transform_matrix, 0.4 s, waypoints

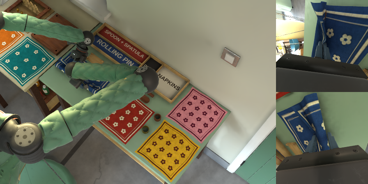R 621 -112 23, 20 -6 -98, -95 25 -21, 37. L 681 -2 27, -68 19 -71, 69 -18 -70, 2. Base. Camera -161 -813 1809, 43 19 -88, 42 -91 0
right matrix: -0.257 -0.945 0.201 0.621 -0.966 0.251 -0.057 -0.112 0.004 -0.209 -0.978 0.023; gripper: 0.037
left matrix: 0.258 0.688 -0.679 0.681 0.966 -0.180 0.185 -0.002 0.006 -0.703 -0.711 0.027; gripper: 0.002
base: 0.000 0.000 0.000

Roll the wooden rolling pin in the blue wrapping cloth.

right matrix: -0.257 -0.945 0.201 0.621 -0.966 0.251 -0.057 -0.112 0.003 -0.209 -0.978 0.021; gripper: 0.030
left matrix: 0.258 0.687 -0.679 0.681 0.966 -0.180 0.186 -0.002 0.006 -0.704 -0.711 0.027; gripper: 0.000
